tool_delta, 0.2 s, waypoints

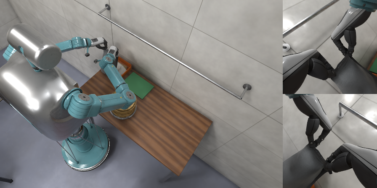R -131 1097 963, 13 88 45, 24 -47 85, 0, tips 15 41 125, 24 51 126, 2 48 126. L -202 1089 1015, 40 88 25, -75 47 -47, 0, tips 16 -38 125, 17 -51 126, 4 -47 126. Base. Camera 1372, 5 87 50, 100 -6 0

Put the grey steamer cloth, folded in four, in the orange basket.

R494511513499501500501t502523491i496486494m502493496 L494489513502500500500t501476491i503515494m501507496
